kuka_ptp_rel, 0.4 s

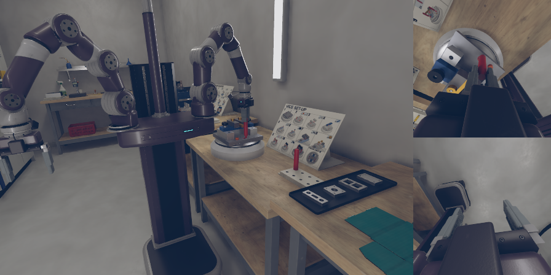R joints 54 14 24 104 0 38 -54, 268 -479 255, 0 0 -100, 0 -100 0, 94. L joints 109 3 37 111 2 28 -81, -31 473 225, 1 1 -100, 48 -87 0, 21. Torso joints 729. Base. Camera 1073 -214 537, -89 35 -30, 39 92 -6

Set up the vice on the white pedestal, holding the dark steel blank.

L: PTP_REL {A1 1.22, A2 0.47, A3 0.10, A4 -0.40, A5 -1.27, A6 -0.41, A7 0.34}
L: GRIP(0.0)
